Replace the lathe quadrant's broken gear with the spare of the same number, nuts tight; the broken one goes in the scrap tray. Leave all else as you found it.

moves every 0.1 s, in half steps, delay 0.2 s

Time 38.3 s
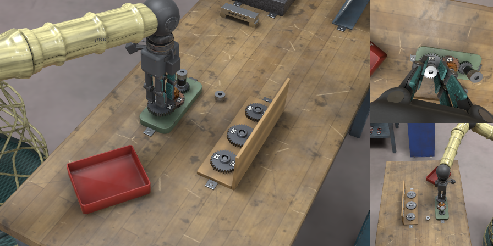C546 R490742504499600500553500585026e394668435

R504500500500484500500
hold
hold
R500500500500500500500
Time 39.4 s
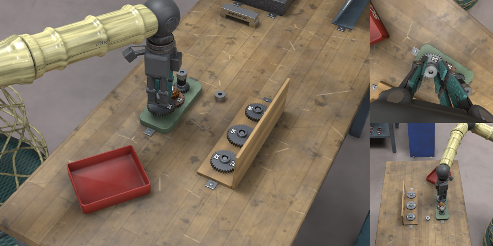C546 R490742504499600500524500597032e394672434

R496498500498602500500
R498500500500606500500e494466514
R500500500500608498500e494468516
R500500498500610500500
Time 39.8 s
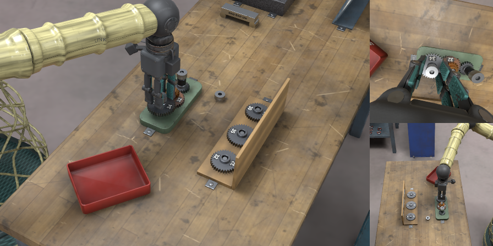C546 R489742504500600500568500573034e393666436

R500498500500610500500e494462522
R500496502500610500500
R500500500500608500500e496460526
R500498500498608498500e496460528
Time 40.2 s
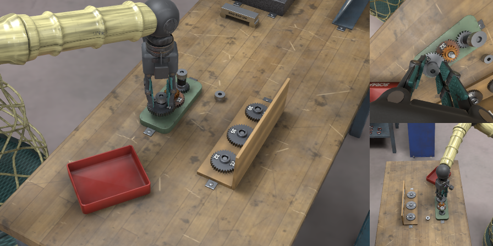C546 R490742504500600500600500501034e392659440

R500500500498610500500
R500500500500612500500e494456536
R500498500500612498500
R500498498500614498500e494452542
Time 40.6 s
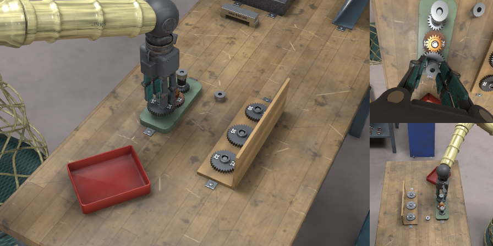C546 R489742504500600500570500428034e391650446

R498498500500614500500
R500500500500616500500e496454552
R500498500500618500500
R500498500500618500500e496454566
